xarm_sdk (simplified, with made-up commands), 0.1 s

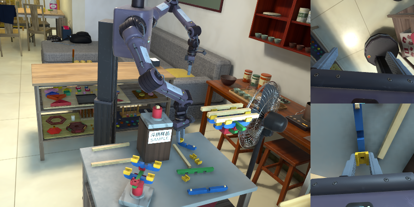R 397 -208 36, 13 -9 -99, -59 -81 0, 27. L 397 333 289, 0 0 -100, 0 -100 0, 110. Base. Camera 357 -1580 854, -8 91 -41, 99 14 10
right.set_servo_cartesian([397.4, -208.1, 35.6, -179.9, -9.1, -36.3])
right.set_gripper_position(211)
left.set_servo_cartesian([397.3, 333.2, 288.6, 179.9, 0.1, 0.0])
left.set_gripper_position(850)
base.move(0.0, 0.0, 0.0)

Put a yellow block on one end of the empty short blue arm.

right.set_servo_cartesian([398.9, -207.4, 35.6, -180.0, -6.5, -36.3])
right.set_gripper_position(0)
left.set_servo_cartesian([399.3, 332.1, 289.0, 179.9, 0.1, 0.0])
base.move(0.1, 0.0, 0.0)
